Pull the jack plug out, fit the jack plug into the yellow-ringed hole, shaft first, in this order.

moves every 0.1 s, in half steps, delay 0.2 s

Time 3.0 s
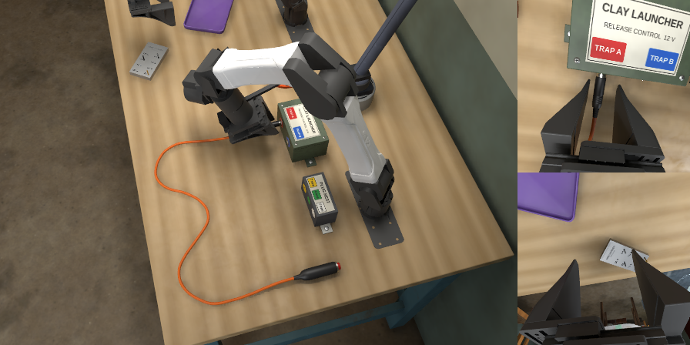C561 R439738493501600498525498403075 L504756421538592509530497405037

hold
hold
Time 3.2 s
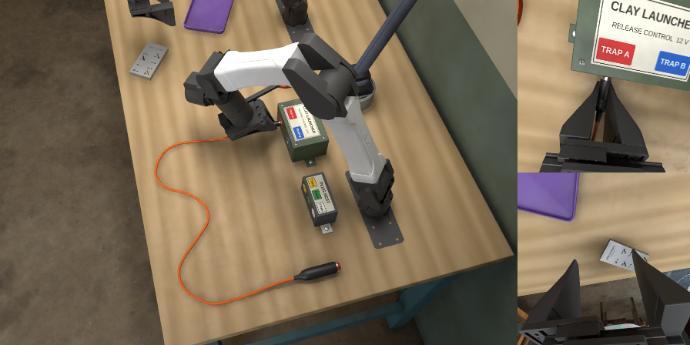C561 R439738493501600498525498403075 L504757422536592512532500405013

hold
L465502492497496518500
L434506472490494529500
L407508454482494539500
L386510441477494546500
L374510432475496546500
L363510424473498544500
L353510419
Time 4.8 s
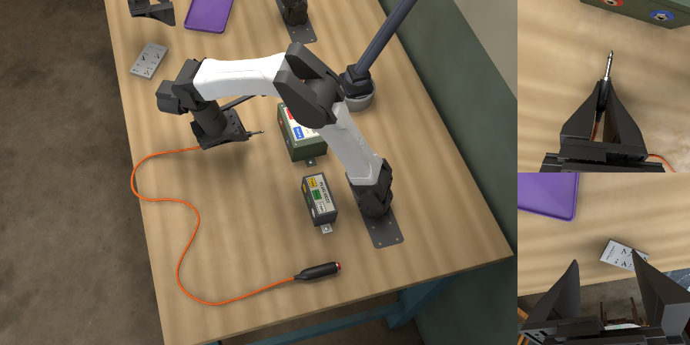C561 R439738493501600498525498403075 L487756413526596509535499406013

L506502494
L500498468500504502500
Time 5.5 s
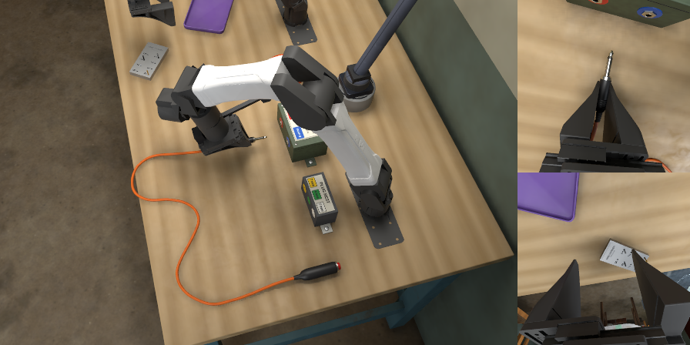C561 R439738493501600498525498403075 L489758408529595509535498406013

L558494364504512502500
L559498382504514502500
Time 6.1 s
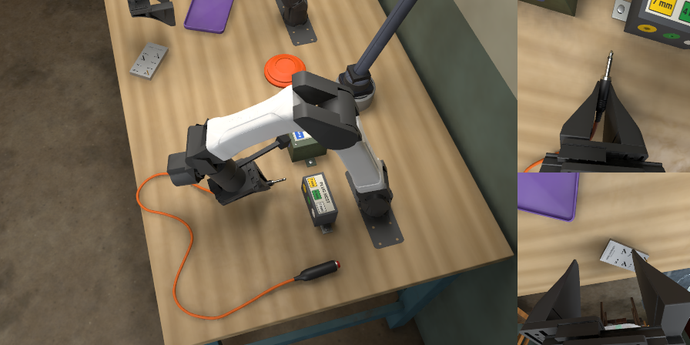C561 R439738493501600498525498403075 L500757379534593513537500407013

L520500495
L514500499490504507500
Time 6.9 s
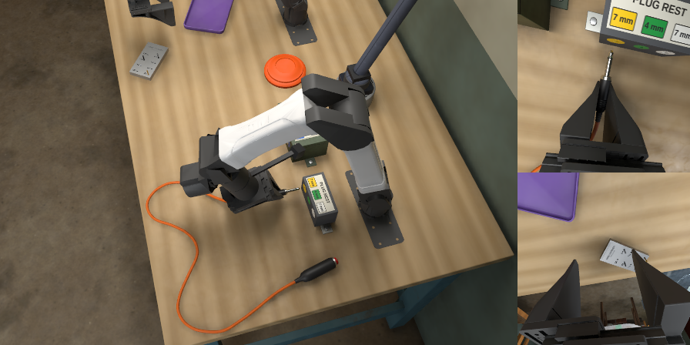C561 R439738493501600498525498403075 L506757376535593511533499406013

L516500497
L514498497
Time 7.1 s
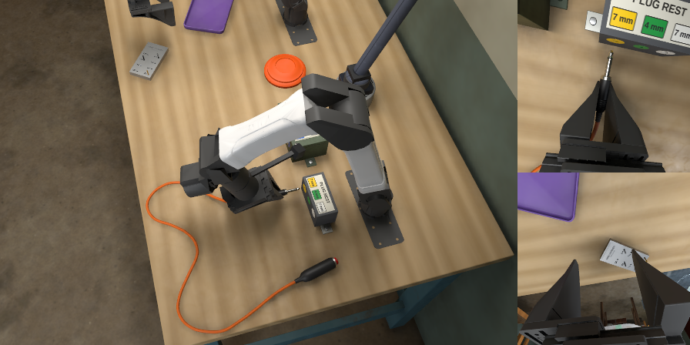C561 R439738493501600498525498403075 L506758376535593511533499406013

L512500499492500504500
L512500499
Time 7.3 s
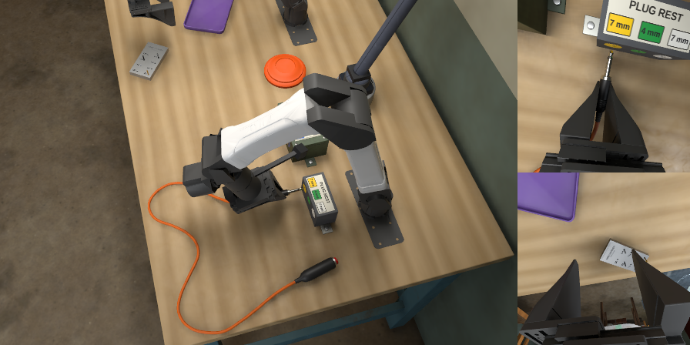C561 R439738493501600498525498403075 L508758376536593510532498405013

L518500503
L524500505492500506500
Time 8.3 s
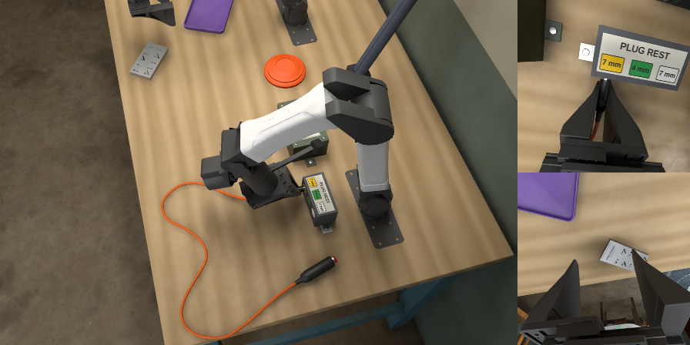C561 R439738493501600498525498403075 L516758378535593509532497405013

L518500501498500496510
L512498501496500496521
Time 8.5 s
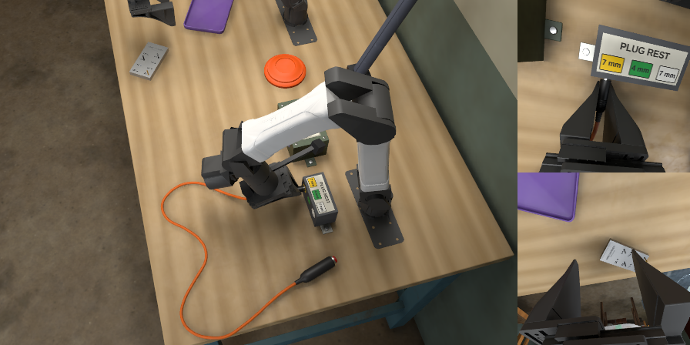C561 R439738493501600498525498403075 L516758378535593509532497405013

L508498502496500498500
L500492500496500502504
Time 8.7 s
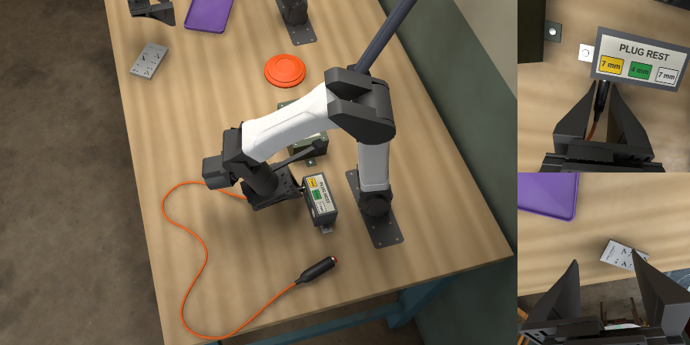C561 R439738493501600498525498403075 L517758378536593509532496405032

L486476497494500506500
L471454492493500512509
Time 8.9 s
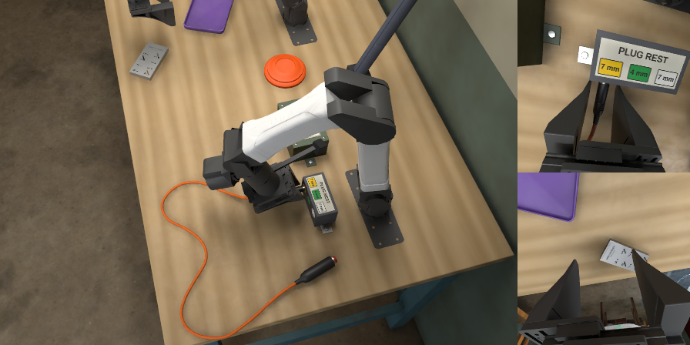C561 R439738493501600498525498403075 L517758378536593509532496405038

L461428488491500519500
L455406487489500523506
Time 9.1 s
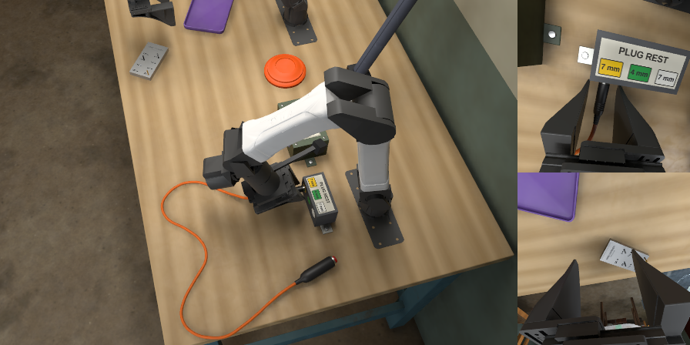C561 R439738493501600498525498403075 L517758378536593508532496405046

L465392484487500523500
L481386485487500519500
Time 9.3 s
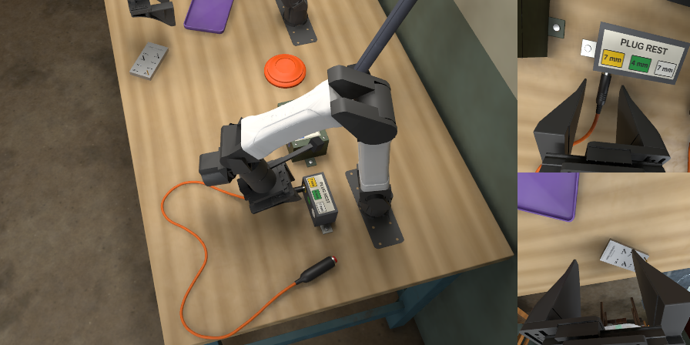C561 R439738493501600498525498403075 L513754378531595508532497405053

L495396486487498513500
L505410490489498509500
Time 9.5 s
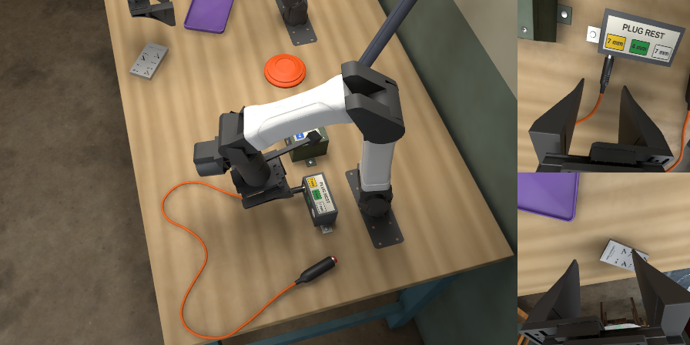C561 R439738493501600498525498403075 L509747377524597506532498405053

L511434491
hold
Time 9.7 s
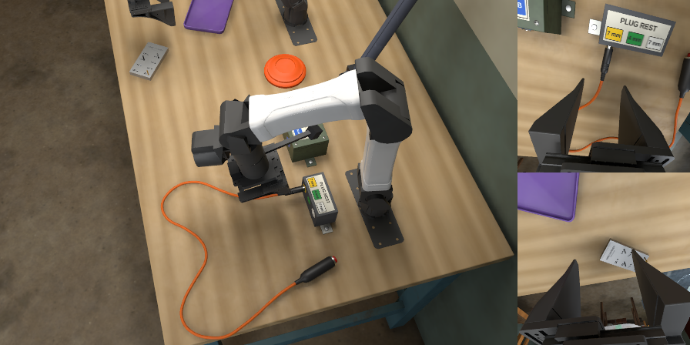C561 R439738493501600498525498403075 L507740376519598505532498405053

hold
hold
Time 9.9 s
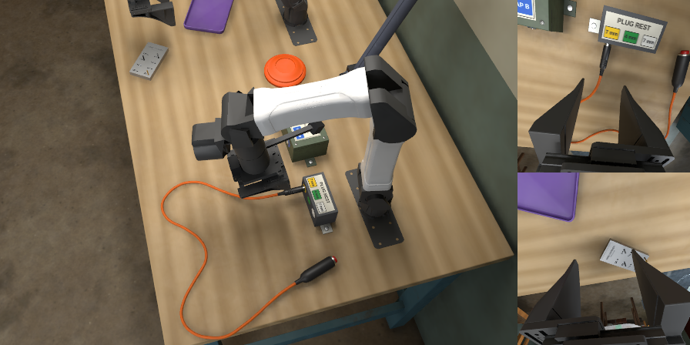C561 R439738493501600498525498403075 L507736376518598504532498405053

hold
hold
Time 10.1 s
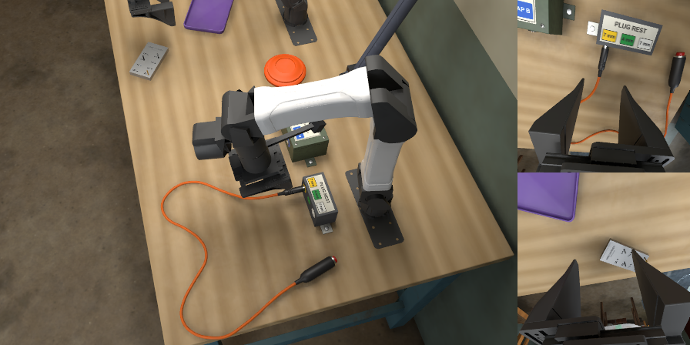C561 R439738493501600498525498403075 L508736376520598503532497405053

hold
hold
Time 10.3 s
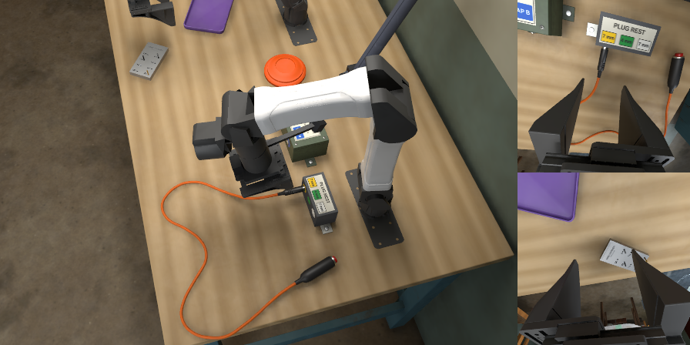C561 R439738493501600498525498403075 L509736376520598503532497405053

hold
hold
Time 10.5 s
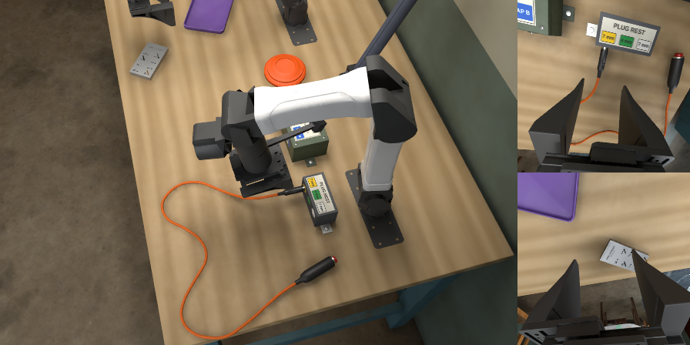C561 R439738493501600498525498403075 L509736376520598503532497405053

hold
hold
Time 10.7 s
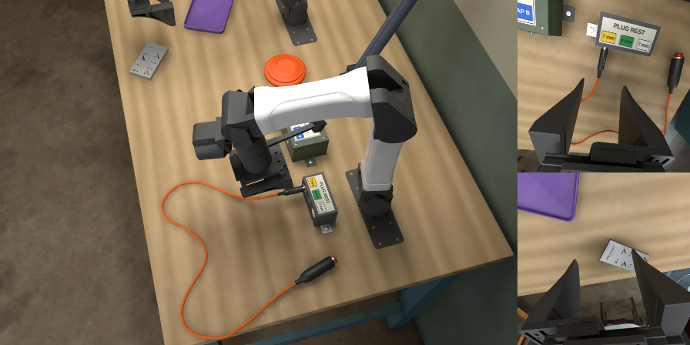C561 R439738493501600498525498403075 L509736376520598503532497405053

hold
hold
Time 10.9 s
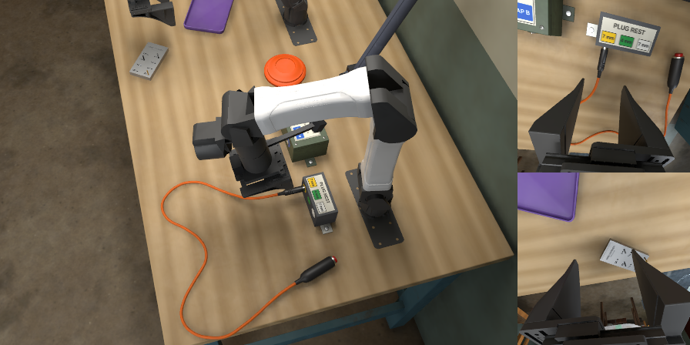C561 R439738493501600498525498403075 L509736376520598503532497405053

done
